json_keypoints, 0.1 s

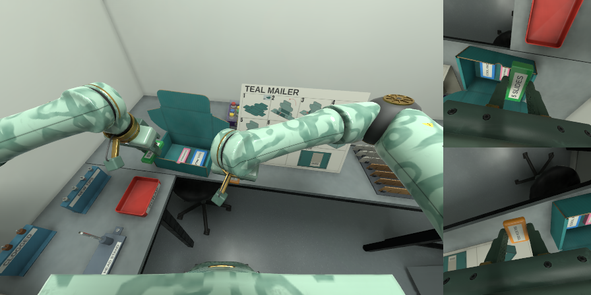R 375 -40 116, 32 -7 -95, 23 97 0, 35. L 430 216 165, 28 -6 -96, 22 97 0, 31. Base. Head 0 50. Camera 137 0 530, 64 0 -77, 0 -100 0
{"right": {"points": [337.2, -32.1, 229.1, 368.8, -67.5, 115.4, 381.4, -13.5, 115.6]}, "left": {"points": [396.5, 222.9, 279.7, 436.1, 240.6, 164.9, 424.7, 190.5, 164.7]}, "base": [0.0, 0.0, 0.000], "head": [0.000, 0.871]}

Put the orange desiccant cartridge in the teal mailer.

{"right": {"points": [336.6, -32.1, 229.4, 368.7, -65.6, 115.7, 380.4, -15.2, 115.9]}, "left": {"points": [444.7, 216.3, 253.6, 485.0, 231.9, 139.1, 474.4, 185.5, 138.9]}, "base": [-0.1, 0.0, 0.000]}
